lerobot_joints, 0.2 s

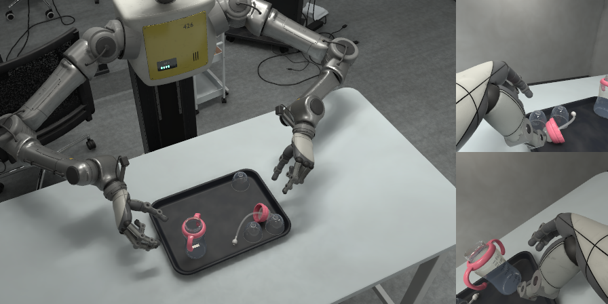R joints 25 65 -20 108 -141 38 -72, 689 -288 77, 55 71 -44, 79 -61 0, 66, tips 12 12 134, 25 94 136, 6 94 135, -11 43 70. L joints 54 55 -59 111 28 -31 92, 712 68 114, 19 -69 -70, -94 8 -34, 42, tips 12 -11 134, 16 -91 136, 7 -47 80, -11 -43 71. Torso joints 659. Camera 1475 -445 1207, -62 29 -73, 43 90 -1
{"right_j1.pos": 24.8, "right_j2.pos": 65.5, "right_j3.pos": -20.0, "right_j4.pos": 108.2, "right_j5.pos": -141.4, "right_j6.pos": 37.6, "right_j7.pos": -72.0, "right_grip.pos": 64, "right_thumb_x.pos": 12.2, "right_thumb_y.pos": 11.6, "right_thumb_z.pos": 134.2, "right_index_x.pos": 25.2, "right_index_y.pos": 94.3, "right_index_z.pos": 135.7, "right_middle_x.pos": 6.3, "right_middle_y.pos": 94.0, "right_middle_z.pos": 135.3, "right_ring_x.pos": -10.7, "right_ring_y.pos": 43.3, "right_ring_z.pos": 69.9, "left_j1.pos": 53.8, "left_j2.pos": 54.7, "left_j3.pos": -58.7, "left_j4.pos": 110.8, "left_j5.pos": 27.6, "left_j6.pos": -30.9, "left_j7.pos": 92.3, "left_grip.pos": 40, "left_thumb_x.pos": 12.0, "left_thumb_y.pos": -10.7, "left_thumb_z.pos": 134.3, "left_index_x.pos": 16.4, "left_index_y.pos": -90.6, "left_index_z.pos": 135.6, "left_middle_x.pos": 7.1, "left_middle_y.pos": -46.8, "left_middle_z.pos": 80.2, "left_ring_x.pos": -10.8, "left_ring_y.pos": -43.3, "left_ring_z.pos": 71.2, "t1.pos": 659.3}

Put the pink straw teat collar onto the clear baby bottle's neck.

{"right_j1.pos": 24.8, "right_j2.pos": 65.5, "right_j3.pos": -20.0, "right_j4.pos": 108.2, "right_j5.pos": -141.4, "right_j6.pos": 37.7, "right_j7.pos": -72.0, "right_grip.pos": 73, "right_thumb_x.pos": 10.7, "right_thumb_y.pos": 4.6, "right_thumb_z.pos": 134.2, "right_index_x.pos": 25.5, "right_index_y.pos": 96.6, "right_index_z.pos": 135.5, "right_middle_x.pos": 6.3, "right_middle_y.pos": 96.2, "right_middle_z.pos": 135.3, "right_ring_x.pos": -10.7, "right_ring_y.pos": 43.3, "right_ring_z.pos": 70.9, "left_j1.pos": 53.8, "left_j2.pos": 54.7, "left_j3.pos": -58.7, "left_j4.pos": 110.8, "left_j5.pos": 27.6, "left_j6.pos": -30.9, "left_j7.pos": 92.3, "left_grip.pos": 41, "left_thumb_x.pos": 12.1, "left_thumb_y.pos": -10.4, "left_thumb_z.pos": 134.3, "left_index_x.pos": 16.4, "left_index_y.pos": -90.7, "left_index_z.pos": 135.9, "left_middle_x.pos": 7.2, "left_middle_y.pos": -46.8, "left_middle_z.pos": 80.5, "left_ring_x.pos": -10.6, "left_ring_y.pos": -43.3, "left_ring_z.pos": 71.5, "t1.pos": 659.3}
